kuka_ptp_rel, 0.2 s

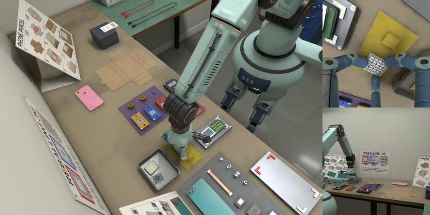R joints 6 44 89 1 40 4, 537 -57 836, 0 0 -100, 98 -19 0, 36, tips 0 -25 132, 23 12 133, -24 12 133. Torso joints 280. Base. Camera 801 137 1548, -41 -42 -81, -65 76 -6

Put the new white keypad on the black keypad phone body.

PTP_REL {A1 -0.12, A2 -2.02, A3 1.09, A4 -0.05, A5 0.93, A6 0.17}
GRIP(20.6)
